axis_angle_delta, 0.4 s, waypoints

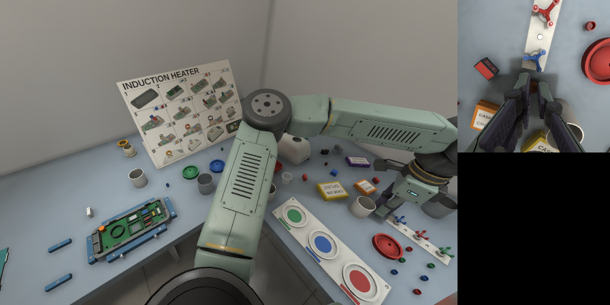R 324 -511 27, 0 0 -100, -46 89 0, 9. Base. Camera 234 -27 467, 69 -24 -68, -32 -95 0

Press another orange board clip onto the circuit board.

position: 0.0 0.0 2.5; rotation: -0.07 0.22 -0.97 0.7; gripper: 0.0
base: 0.0 0.0 0.0
